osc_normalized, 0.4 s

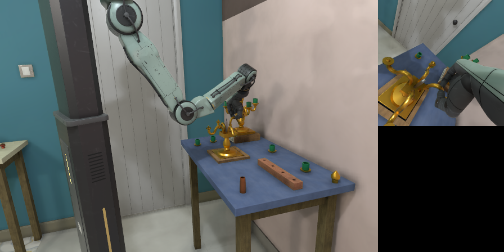R 618 -32 186, 10 -7 -99, 33 94 -3, 0, tips 21 42 129, 25 67 131, 8 54 76, -13 52 68. Base. Camera -294 -857 470, 58 78 -25, 80 -60 -5

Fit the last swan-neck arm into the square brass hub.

[-0.045, -0.034, -0.059, -0.012, 0.065, 0.004, 1.00, 0.000, 0.000, 0.000, 0.000, 0.000, 0.000, 0.000, 0.000, 0.000, 0.000, 0.000, 0.000, 0.000, 0.000, 0.000]
